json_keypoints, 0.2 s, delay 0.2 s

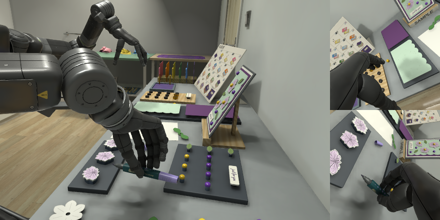R 601 -218 66, 27 -5 -96, 22 98 1, 12, tips 15 33 124, 21 60 126, 4 59 125, -12 55 122, -28 56 109. L 461 347 189, 0 0 -100, -100 0 0, 96, tips 15 12 123, 21 -106 124, 4 -106 125, -13 -107 122, -28 -104 102. Base. Camera 664 -625 325, -5 95 -32, 100 6 3
{"right": {"points": [568.6, -211.7, 181.0, 597.2, -233.3, 65.3, 604.3, -202.1, 65.7], "thumb": [15.1, 32.7, 124.4], "index": [20.7, 60.2, 125.9], "middle": [4.2, 59.2, 125.4], "ring": [-12.0, 54.8, 121.6], "little": [-27.7, 55.6, 109.2]}, "left": {"points": [461.7, 347.1, 309.2, 403.4, 346.9, 189.3, 519.4, 346.9, 189.0], "thumb": [15.1, 12.0, 123.1], "index": [21.1, -105.7, 124.2], "middle": [4.0, -106.2, 125.3], "ring": [-12.5, -106.9, 121.5], "little": [-28.1, -104.4, 102.2]}, "base": [0.0, 0.0, 0.000]}

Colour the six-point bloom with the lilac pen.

{"right": {"points": [588.6, -243.8, 154.8, 609.6, -262.1, 37.2, 615.8, -234.6, 37.4], "thumb": [15.3, 35.0, 124.3], "index": [20.9, 57.5, 125.3], "middle": [4.4, 58.8, 125.1], "ring": [-12.0, 54.7, 121.6], "little": [-27.6, 55.6, 109.2]}, "left": {"points": [461.6, 347.1, 309.4, 403.3, 346.9, 189.5, 519.3, 346.9, 189.3]}}
